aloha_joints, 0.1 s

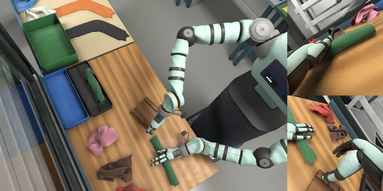R joints 74 48 -82 87 66 -55 71, 586 -141 902, 0 0 -100, 97 26 0, 55, tips 12 6 105, 18 73 106, 4 73 105. L joints 46 7 -61 51 -22 -42 122, 601 -23 769, 44 -30 -85, -90 -10 -43, 23, tips 48 -87 62, 23 -120 81, 3 -126 87. Torso joints 292. Base. Camera 854 40 1938, -27 -31 -91, -86 49 8
[0.811, 0.126, -1.061, 0.889, -0.388, -0.727, 2.126, 0.29, 0.048, -0.087, 0.062, 0.023, -0.120, 0.081, 0.003, -0.126, 0.087, 1.287, 0.840, -1.426, 1.515, 1.143, -0.959, 1.236, 0.68, 0.012, 0.006, 0.105, 0.018, 0.073, 0.106, 0.004, 0.073, 0.105, 0.292, 0.000, 0.000, 0.000]

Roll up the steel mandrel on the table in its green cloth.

[0.835, 0.101, -1.062, 0.817, -0.414, -0.688, 2.148, 0.29, 0.046, -0.087, 0.063, 0.023, -0.120, 0.082, 0.003, -0.127, 0.087, 1.287, 0.838, -1.426, 1.510, 1.146, -0.957, 1.232, 0.68, 0.013, 0.005, 0.105, 0.018, 0.073, 0.106, 0.004, 0.074, 0.105, 0.291, 0.000, 0.000, 0.000]
